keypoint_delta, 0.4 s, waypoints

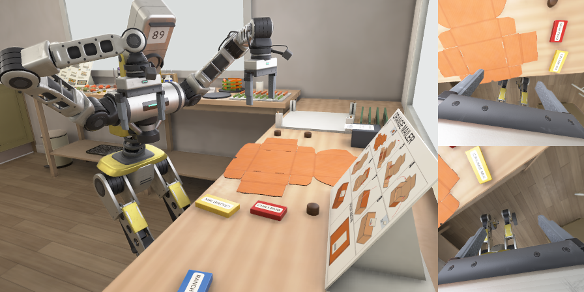R -216 211 847, 0 100 0, -67 0 -74, 110. L 126 192 1005, 0 100 0, -67 0 -74, 110. Base. Camera 466, -1 33 94, 100 4 0

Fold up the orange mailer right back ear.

R501500501 L500500502500500500500500500 B508501608
